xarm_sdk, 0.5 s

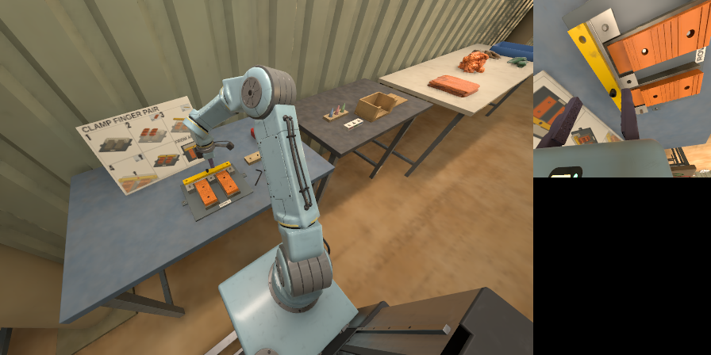R 581 43 102, -1 0 -100, -99 16 1, 60. Base. Camera 5 142 636, 55 -36 -76, -55 -84 0
arm.set_servo_cartesian([581.0, 42.9, 102.1, 179.4, 0.0, -99.2])
arm.set_gripper_position(712)
base.move(0.0, 0.0, 0.0)

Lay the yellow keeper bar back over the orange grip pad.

arm.set_servo_cartesian([592.4, 41.9, 103.3, 179.6, 0.4, -89.7])
base.move(0.0, -0.1, 0.0)
